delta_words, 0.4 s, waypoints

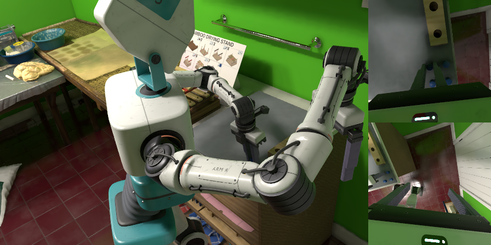R 283 604 670, 0 100 0, 24 0 -97, 128. L 146 895 1023, 13 99 9, 59 0 -80, 24. Base. Camera 923, -7 56 83, 99 13 0

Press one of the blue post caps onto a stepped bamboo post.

R right 0 L up 7 close 24
